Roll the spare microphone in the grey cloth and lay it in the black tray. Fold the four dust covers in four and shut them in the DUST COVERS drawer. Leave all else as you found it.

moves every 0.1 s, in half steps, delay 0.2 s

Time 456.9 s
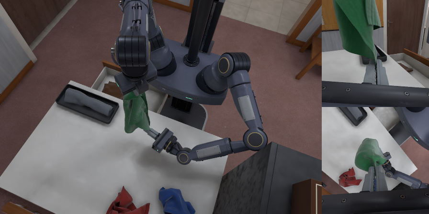C562 R490661346501599514586492551003e489626413 L494760357419499558558515580002e611726332

R482514515490468497500 L527480487493486472500
R482516514490466497500 L526478485493486472500
R480520510490466497500 L526472483495486470500
R482522509488466498500 L526470483495488470500
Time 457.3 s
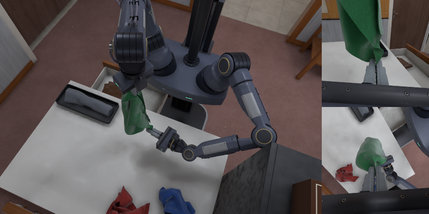C562 R487664348500600508573495568003e485624420 L498757354415516551552508585002e617712331

R482524509488468498500 L528468483495488470500
R483526511491468499500 L529466482493486472500
R484528508496464500500 L531460481491490471500
R484532508497464499500 L532458483488494470500
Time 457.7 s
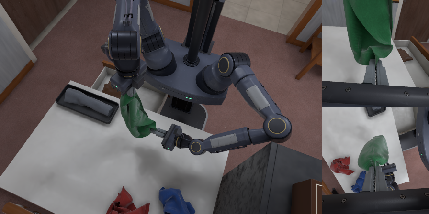C562 R483669349500600501556499583003e481622427 L504751350416535541545501589002e620689332

R482538509500464500500 L534452478488496470500
R482540509500464500500 L537448479488496470500
R482544509500462500500 L538442476486498471500
R482548509500462500500 L536438477486498471500e470380572
